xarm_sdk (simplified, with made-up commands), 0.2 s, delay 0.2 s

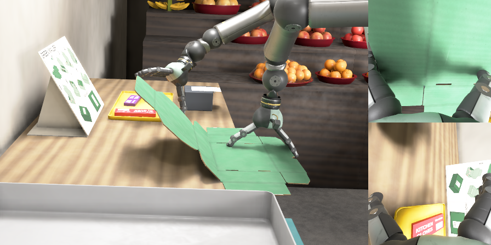R 743 -303 886, 51 63 -58, 71 6 70, 126, tips 0 -102 125, 23 100 130, 0 101 129, -23 101 129. L 418 -96 766, 10 1 -100, 99 5 10, 126, tips 0 102 125, 23 -102 129, 0 -103 128, -23 -103 128. Base. Camera 712 1537 1309, -3 -96 -27, -100 2 4
right.set_servo_cartesian([743.4, -303.2, 885.9, 129.9, -24.7, 121.6])
right.set_gripper_position(850)
right.move_thumb(0.0, -101.6, 125.2)
right.move_index(23.0, 100.5, 129.8)
right.move_middle(0.0, 101.3, 129.2)
right.move_ring(-23.0, 101.3, 129.2)
left.set_servo_cartesian([417.5, -96.4, 766.3, 174.3, -0.2, 93.1])
left.set_gripper_position(850)
left.move_thumb(0.0, 102.4, 124.6)
left.move_index(23.0, -102.1, 128.7)
left.move_middle(0.0, -102.6, 128.5)
left.move_ring(-23.0, -102.7, 128.2)
base.move(0.0, 0.0, 0.0)

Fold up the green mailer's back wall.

right.set_servo_cartesian([736.3, -300.1, 874.6, 143.4, -4.3, 134.7])
right.move_thumb(0.0, -102.3, 124.3)
right.move_index(23.0, 101.5, 128.4)
right.move_middle(0.0, 101.7, 128.8)
right.move_ring(-23.0, 101.7, 128.8)
left.set_servo_cartesian([416.0, -95.2, 761.8, 176.5, -0.4, 93.1])
left.move_thumb(0.0, 98.8, 127.4)
left.move_index(23.0, -101.9, 128.0)
left.move_middle(0.0, -102.6, 128.0)
left.move_ring(-23.0, -103.5, 127.5)
base.move(0.0, -0.1, 0.0)
